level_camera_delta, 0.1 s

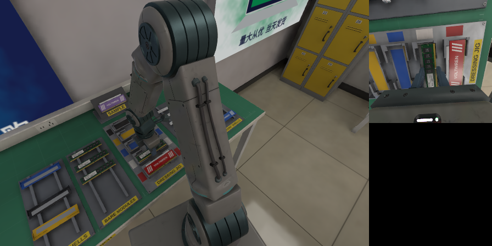R -140 645 412, 2 100 2, 64 0 -77, 30. Base. Camera 675, 0 76 65, 100 0 0

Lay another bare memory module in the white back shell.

R501504500498500501491 B500500500
